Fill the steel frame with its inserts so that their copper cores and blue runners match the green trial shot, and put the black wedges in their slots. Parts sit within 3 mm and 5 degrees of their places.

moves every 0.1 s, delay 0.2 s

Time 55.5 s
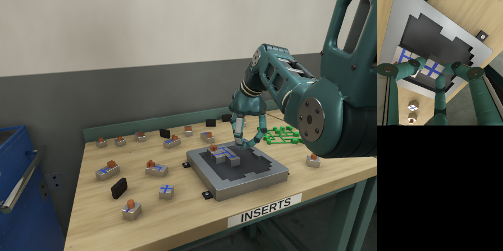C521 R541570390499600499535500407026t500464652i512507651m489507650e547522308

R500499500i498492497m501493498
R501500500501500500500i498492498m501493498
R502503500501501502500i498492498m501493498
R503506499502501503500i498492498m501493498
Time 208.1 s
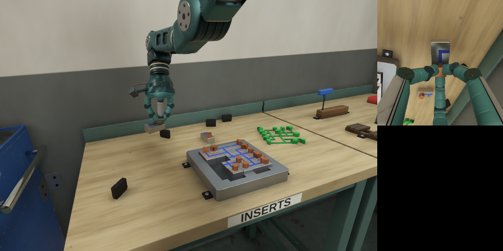C521 R478558420491598518499482598005t500490650i509505651m490506652e512487369

R525503491487538497500t499532475i458479455m544475448
R524501490492535499500t499532475i458480455m544475448
R524500488497532499500t499532475i458480455m544475448
R526499481499530500500t499532475i458480455
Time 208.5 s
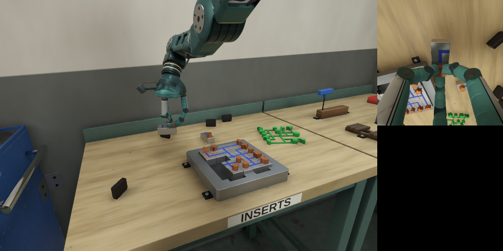C521 R489560416499600501552499585005t500490650i509505651m490506652e521492369

R528499474500529500500t499532475i458480455
R530498466500529500500t499531475i458480455m544475447
R533498459500530500500t499531475i458480455m544475447
R536498453500531500500t499531475i458480455m544475447
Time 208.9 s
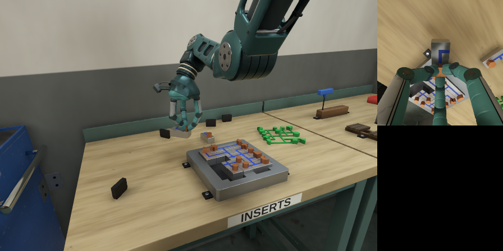C521 R501560405500600500584500554005t500490650i509505651m490506652e532510351

R536498449500532500500t499531475i458480455m544475447
R535500447500532500500t499531475i458480455m544475447
R532504449501530500500t499531476i458480455m544475447
R524508459501524500500t499531476i458480455m544475447
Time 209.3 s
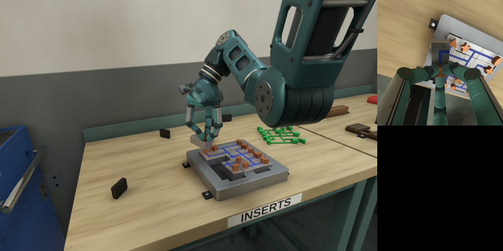C521 R516561382500600499600500509005t500490650i509505651m490506652e542522321

R514512475500514500500t499531476i458480455m544475447
R507511490500506499500t499531476i458480456m544475447
Rt499531476i458480456m544475447
R500500501t499531476i458480456
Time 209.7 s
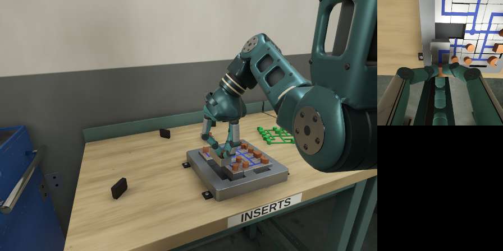C521 R523565369500600500599500484005t500490650i509505651m490506652e544523303

R500499500500500500500t499531476i458480455
Rt499531476i458480455
R499501499t499531476i458480455
R498505499499500498500t499531476i458481455
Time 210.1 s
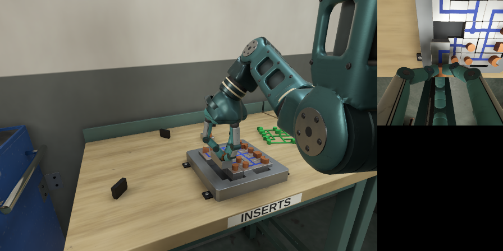C521 R523566370500600500599500484005t500490650i509505651m490506652e544523303

R498508499t499531476i458481455m545475446
R499508500t499531476i458481455m545475446
R500507499500500500500t499531477i458481456m545475446
R501505499t499531477i458481456m545475446
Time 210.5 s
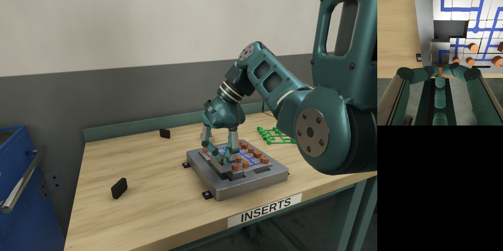C521 R522569369502600498599498484005t500490650i509505651m490506652e544523302

R501505500t499530477i458481456m545475446
R502504501t499530477i458481456m545475446
R502503501t499530477i458481456m545475446
R501502501t499530477i458481456m545475446
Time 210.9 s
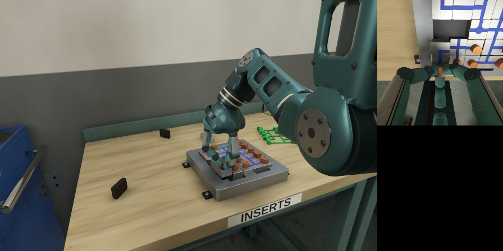C521 R522572369502600498599497484005t500490650i509505651m490506652e544523302

R500502500t499530477i458481456m545475446
R500502500t499530477i458481456m545475446
R500503499t499530477i458481456m545475445
R500504499t499530477i458481456m545475445
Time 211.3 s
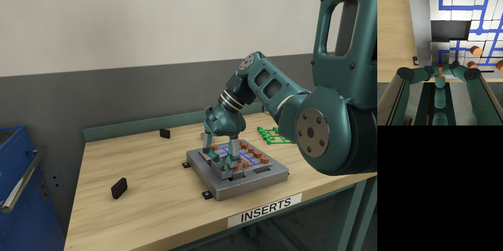C521 R523574370502600498599498484005t500490650i509505651m490506652e544523302

R500505499t499530477i458481456m545475445
R500505500t499530477i458481456m545475445
R500503500t499530477i458481456m545475445
Rt499530477i458481456m545475445
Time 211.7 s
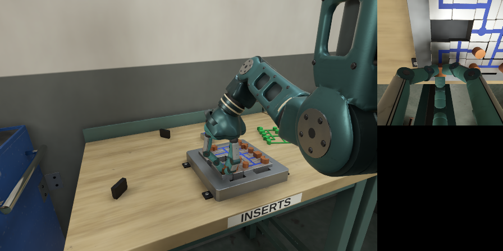C521 R523576369502600498599497484005t500490650i509505651m490506652e544523302

Rt499530477i458481456m545475445
R500499499t499530478i458482457m545475445
Rt498530478i458482457m545475445
R500500500t499516490i475489482m529484477
Rt500500499i499500500m501500500
Rt500499500i501500500m499500500
Rt500499500i501501500m499501500
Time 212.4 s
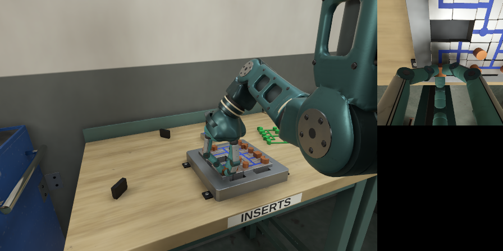C521 R523577370502600498599498484005t500490650i509505651m489506652e544523302

Rt500499499i501501499m499500499
hold
hold
Rt500499500
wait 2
